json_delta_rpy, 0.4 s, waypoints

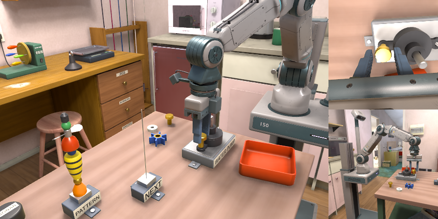R 621 -143 1040, 1 0 -100, -100 2 -1, 38. Base. Camera 1187 113 1395, -76 -50 -41, -54 84 -3

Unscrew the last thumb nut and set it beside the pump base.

{"arm": {"position": {"x": 0.0, "y": 0.1, "z": -0.2}, "rotation": {"roll": 0.6, "pitch": -0.2, "yaw": -52.4}}, "base": {"forward": -0.2, "left": 0.0, "turn_left": 0.0}}
